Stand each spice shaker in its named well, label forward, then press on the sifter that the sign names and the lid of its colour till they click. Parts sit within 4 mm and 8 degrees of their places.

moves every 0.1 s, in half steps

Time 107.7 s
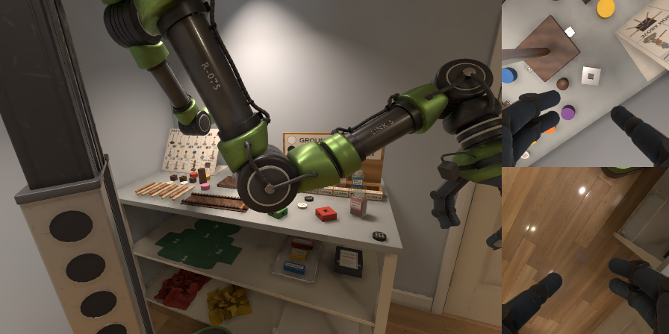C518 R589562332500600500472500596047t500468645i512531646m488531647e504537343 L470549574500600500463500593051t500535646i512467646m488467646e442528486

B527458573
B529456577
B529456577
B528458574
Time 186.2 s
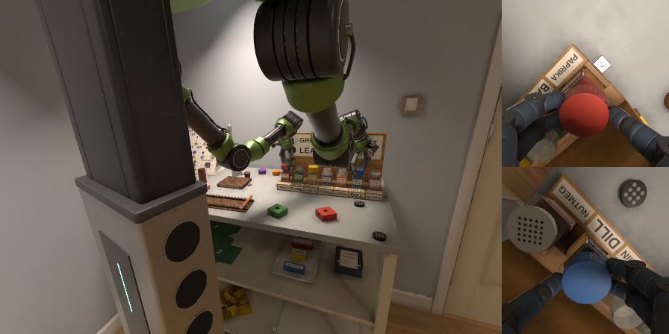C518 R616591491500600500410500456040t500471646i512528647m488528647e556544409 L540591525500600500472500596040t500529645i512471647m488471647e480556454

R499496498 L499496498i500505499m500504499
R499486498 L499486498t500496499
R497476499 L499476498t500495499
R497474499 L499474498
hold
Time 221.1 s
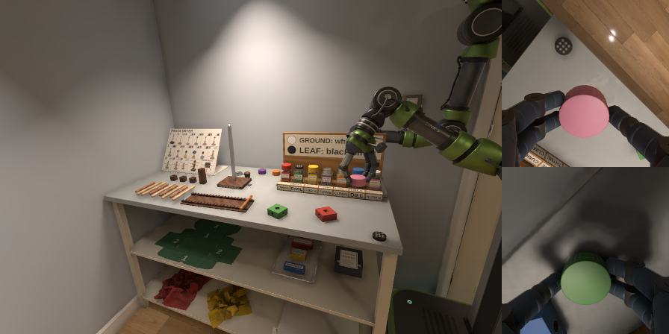C518 R617615540500600500551500414040t500470645i512528647m488527647e700553481 L580571418500600500403500475041t500529645i512471647m488471647e660553376

R500458500
R502444499
R502454499
R502472499
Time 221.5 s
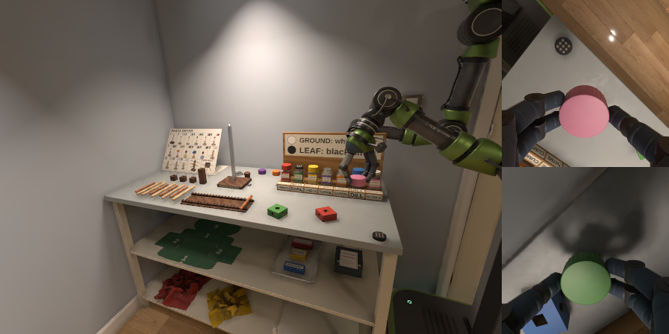C518 R617607540500600500551500414040t500470645i512528647m488527647e700553481 L580571418500600500403500475041t500529645i512471647m488471647e660553376

R502490499
hold
hold
hold
R501476497
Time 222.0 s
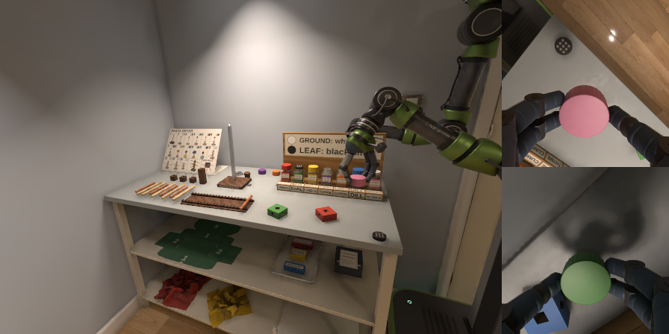C518 R617606540500600500551500414040t500470645i512528647m488527647e700553481 L580571418500600500403500475041t500529645i512471647m488471647e660553376

R502448495
R503414492503500501500
R503392488503502501500
R504374485503502503500
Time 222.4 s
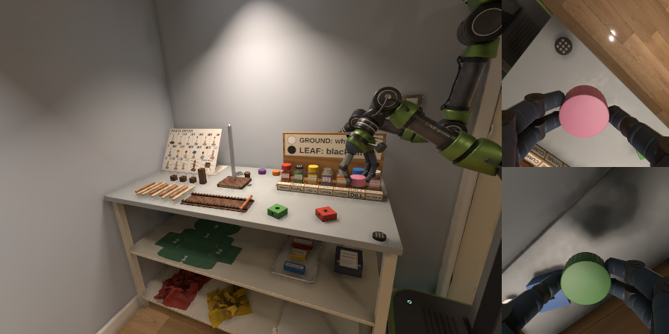C518 R617593539499600501550502413040t500470645i512528647m488527647e700553481 L580571418500600500403500475041t500529645i512471647m488471647e660553376

R503362481503502503500
R501356478503502503500
R497354473503504503500
R492356466505504502500
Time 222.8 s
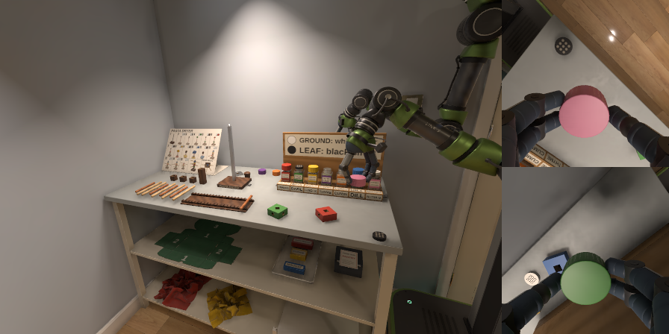C518 R617572536498600504549504413040t500470645i512528647m488527647e697553482 L580571418500600500403500475041t500529645i512471647m488471647e660553376

R486360458506504504500
R474368446506506504500
R462380434505508502500
R440402419507510501500
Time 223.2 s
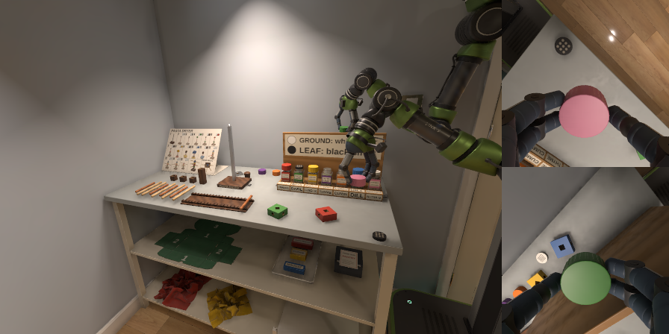C518 R612548527496600508546509411040t500470645i512528647m488527647e686550485 L580571418500600500403500475041t500529645i512471647m488471647e660553376

R421430410506512499500
R402466412505514498500
R386498421503516497500
R380530442500514496500
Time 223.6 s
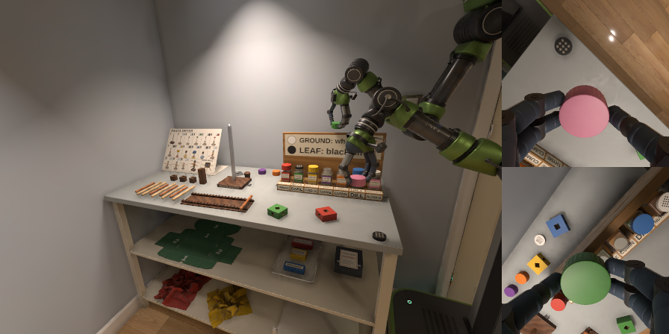C518 R595542513498599511538511408040t500470645i512528647m488527647e670546482 L580571418500600500403500475041t500529645i512471647m488471647e660553376

R377552460497514497500
R382572480495512498500
R386586496493512499500
R396598513493510499500
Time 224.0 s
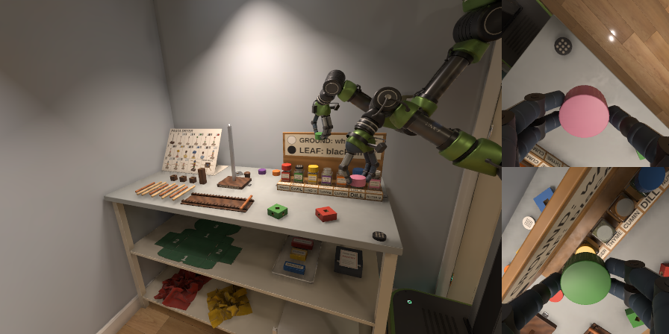C518 R575554509501600509532508405040t500470645i512528647m488527647e658539481 L580571418500600500403500475041t500529645i512471647m488471647e660553376

R406604524492510501500
R419602534490508502500
R429596538489506505500
R444582536491504504500
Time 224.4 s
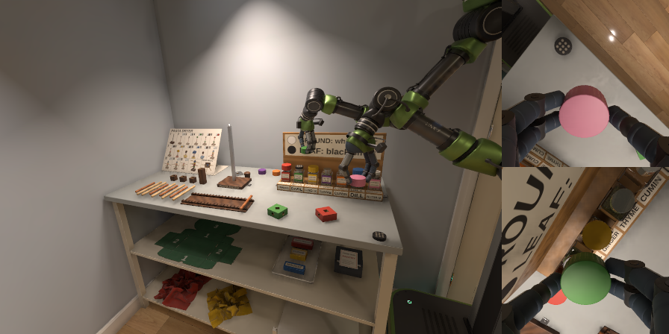C518 R562569513502600504528504404040t500470645i512528647m488527647e650534483 L580571418500600500403500475041t500529645i512471647m488471647e660553376

R455568533491504504500
R470552526
R480538520495502504500
R490520513
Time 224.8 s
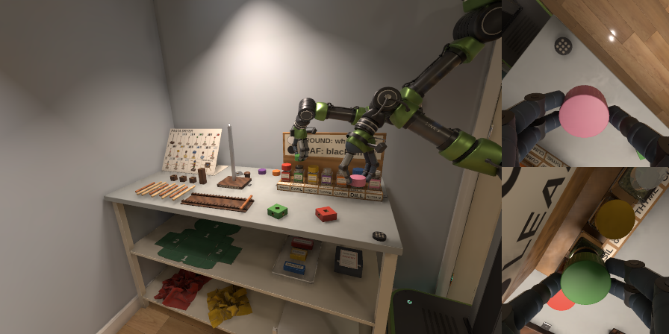C518 R555579518501600500526500403040t500470645i512528647m488527647e645529487 L580571418500600500403500475041t500529645i512471647m488471647e660553376

hold
hold
hold
R503514497
R504526494498500501500
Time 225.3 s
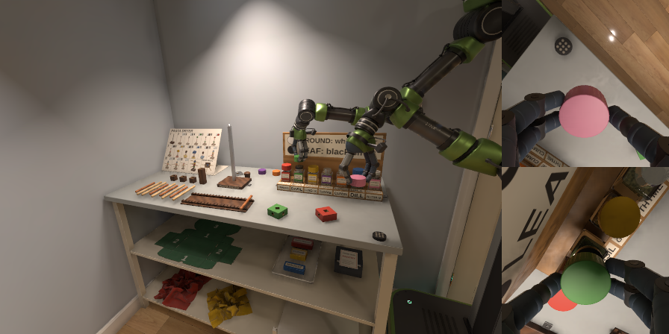C518 R555580519500600500526500403040t500470645i512528647m488527647e645529487 L580571418500600500403500475041t500529645i512471647m488471647e660553376

R504534494
R503530497
R504530498
R504528500
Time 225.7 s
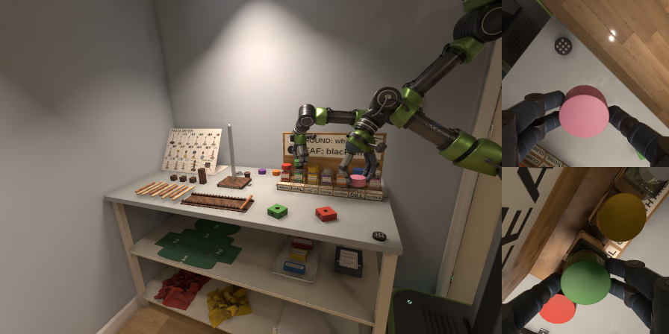C518 R555586518500600499526499403040t500470645i512528647m488527647e645529487 L580571418500600500403500475041t500529645i512471647m488471647e660553376

R503520501
R503510501
hold
hold
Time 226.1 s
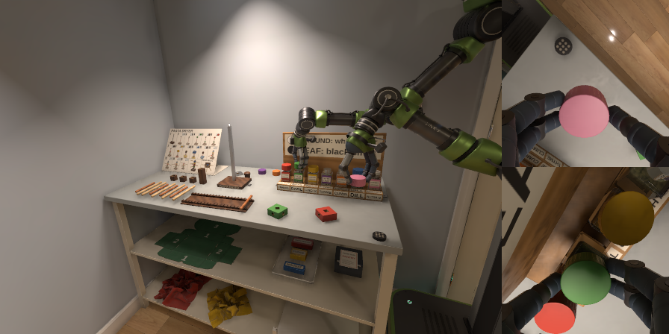C518 R555589518500600499526499403040t500470645i512528647m488527647e646529487 L580571418500600500403500475041t500529645i512471647m488471647e660553376

R502498499
hold
R502502499
R502512499
R502516499t500503499i500497499m500497499
R502514499t500501500i500499500m500499500
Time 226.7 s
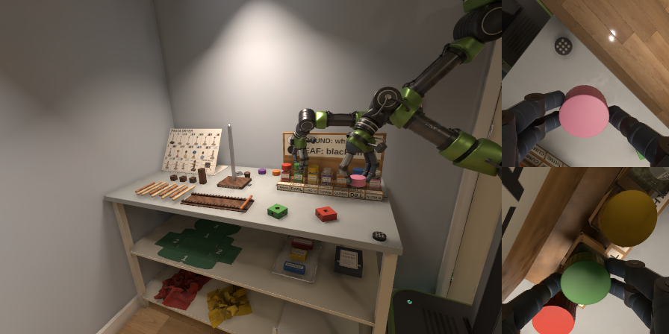C518 R555590518500600499526499403040t500470645i512528647m488527647e645529487 L580571418500600500403500475041t500529645i512471647m488471647e660553376

Rt500498500i500502500m500502500
Rt500497500i500503500m500503500
R503486501t500496500i500504500m500504500
R502460499t500495500i500506500m500506500
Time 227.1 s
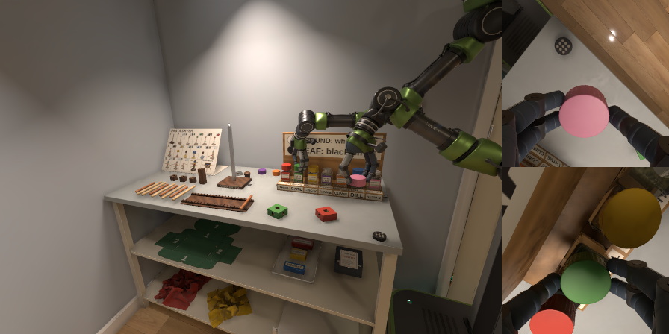C518 R555591518500600499526499403045t500468645i512530647m488529647e645529487 L580571418500600500403500475041t500529645i512471647m488471647e660553376

R507450482t500497500
R517464449502500499500
R520488436
R516506451
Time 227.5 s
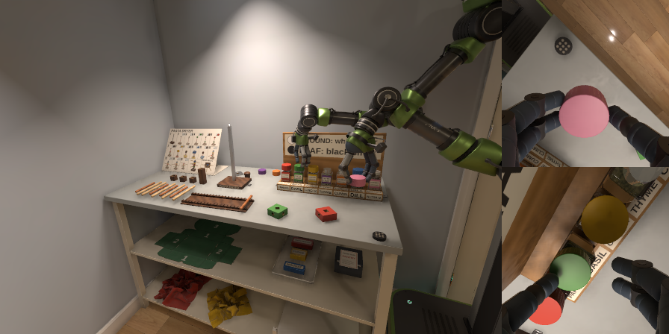C518 R557585512500600500526500403053t500464645i512535647m488534647e648532484 L580571418500600500403500475041t500529645i512471647m488471647e660553376

R507518477
R504532494
R502540499
R504550498t500499501
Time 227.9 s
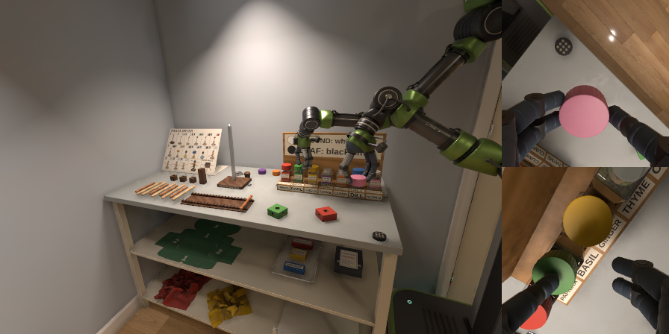C518 R557587509499600501525502403052t500465644i512535647m488535647e648532483 L581571418500600500403500475041t500529645i512471647m488471647e660553376

R504552498
hold
R504538498t500496503
R504518498
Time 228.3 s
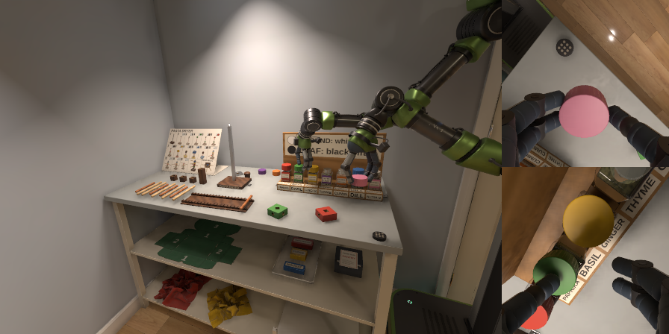C518 R557588509498600505525505403052t500466643i512535647m488535647e648532482 L581571418500600500403500475041t500529645i512471647m488471647e660553376

R504500498t500496504
R503484501
R497480519
R490484552
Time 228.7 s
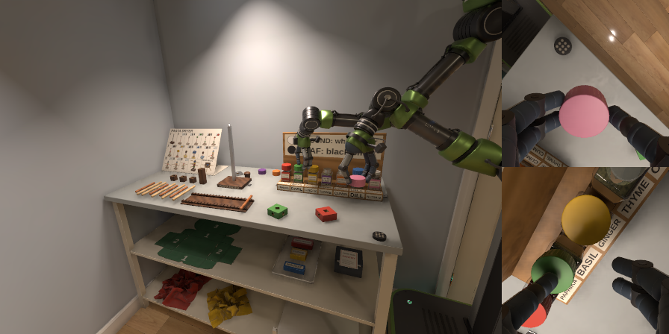C518 R557587509500600502525502403054t500463647i512535647m488535647e648532482 L580571418500600500403500475041t500529645i512471647m488471647e659553376

R487492565t500500499
R493504549t500502499
R497518523
R501532506t500501499
